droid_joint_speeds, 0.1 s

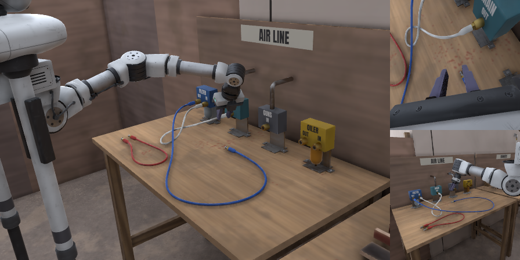R joints 3 103 108 65 97 98 -121, 841 -254 152, 28 45 -85, 84 -55 -1, 31. Torso joints 688. Camera -365 -1060 680, 73 58 -37, 60 -80 -8

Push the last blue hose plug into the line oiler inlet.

[0.94, -0.38, 0.11, -1.38, -0.05, 0.27, -0.32, 0.72, 0.000]
